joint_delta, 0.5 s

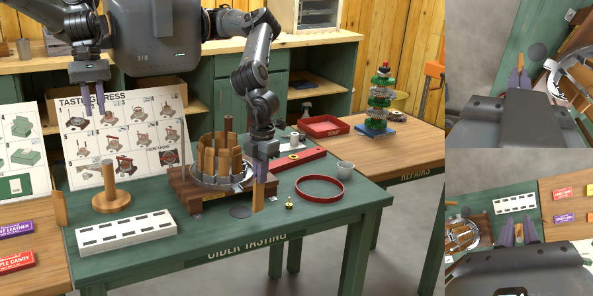R joints 144 50 -131 115 -69 13 -30, 507 -300 1126, 35 0 -94, 0 -100 1, 21. L joints 100 1 -128 50 -66 31 66, 639 100 919, 1 0 -100, -97 -23 -1, 6. Torso joints 550. Base. Camera 1594 -433 1518, -83 36 -42, 40 92 1

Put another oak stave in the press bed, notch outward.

R501500500500499501499500 L591645503705505467043494 T499
